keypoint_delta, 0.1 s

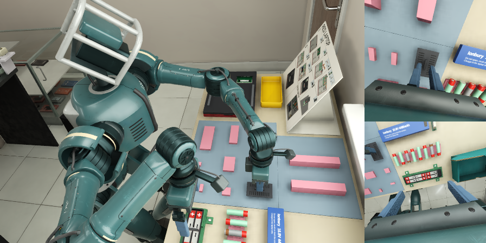R -74 612 390, -1 100 0, -21 0 -98, 110. L 131 824 591, 0 100 0, -21 0 -98, 20. Base. Camera 866, -10 66 75, 99 15 0

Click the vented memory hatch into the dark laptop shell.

R500500500 L500502500500500500500500500 B500500500
